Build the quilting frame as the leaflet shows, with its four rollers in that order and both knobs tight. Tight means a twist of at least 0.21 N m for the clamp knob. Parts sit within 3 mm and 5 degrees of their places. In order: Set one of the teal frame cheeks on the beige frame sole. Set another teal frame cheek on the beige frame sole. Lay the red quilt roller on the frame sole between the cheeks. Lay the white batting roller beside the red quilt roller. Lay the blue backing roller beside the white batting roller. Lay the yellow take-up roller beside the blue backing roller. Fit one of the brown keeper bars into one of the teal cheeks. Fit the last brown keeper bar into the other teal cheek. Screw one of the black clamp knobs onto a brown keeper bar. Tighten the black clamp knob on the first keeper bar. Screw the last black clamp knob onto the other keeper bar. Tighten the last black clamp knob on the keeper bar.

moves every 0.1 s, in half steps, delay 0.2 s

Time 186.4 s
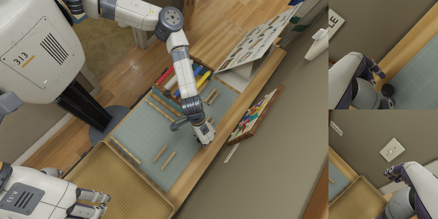C569 R457591243500600500590500456096t515488623i521606624m504606625r487607622l472604602e378575201 L538687287506600505437500578027t515482625i515425625m506457574r490460566l479461560e503615382

L498494496520494478500
hold
hold
hold
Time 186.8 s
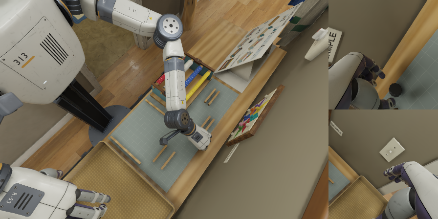C569 R457591243500600500590500456096t515488623i521606624m504606625r487607622l472604602e378575201 L539685286528593525432500573027t515482625i515425625m506457574r490460566l479461560e502614372

hold
L498504496508498494500
L496508494514498486500
L494514492522498478500e487502450
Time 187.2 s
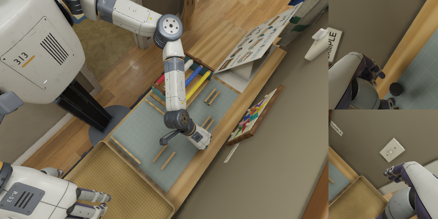C569 R457591243500600500590500456096t515488623i521606624m504606625r487607622l472604602e378575201 L539685286528593525432500573027t515482625i515425625m506457574r490460566l479461560e502614371

L494518492528496472500e479504438
L494518490532496468500
L492518490532496468500
L494518494532496470500
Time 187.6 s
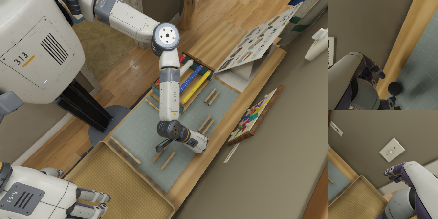C569 R457591243500600500590500456096t515488623i521606624m504606625r487607622l472604602e378575201 L538688285543579543430500571027t515482625i515425625m506457574r490460566l479461560e498615359

L496520496532496470500
L502518502524496476500
L506520506516498484500
L510518512e488522496
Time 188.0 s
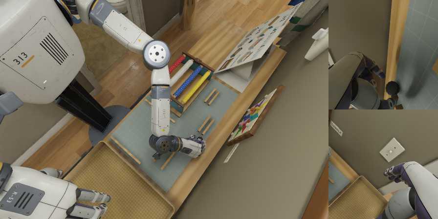C569 R457591243500600500590500456096t515488623i521606624m504606625r487607622l472604602e378575201 L538690285555560558428499569027t515482625i515425625m506457574r490460566l479461560e491619349

L508518512e494522508
L508510508500500500500
L504504504
hold
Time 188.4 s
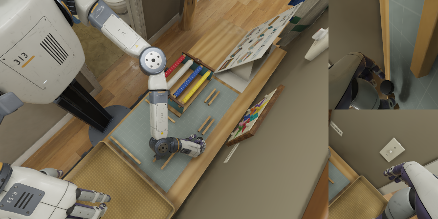C569 R457591243500600500590500456096t515488623i521606624m504606625r487607622l472604602e378575201 L540693287557555561428500569027t515482625i515425625m506457574r490460566l479461560e488623346

hold
hold
Lt500494500i500504500
hold
Lt500494500i500504500
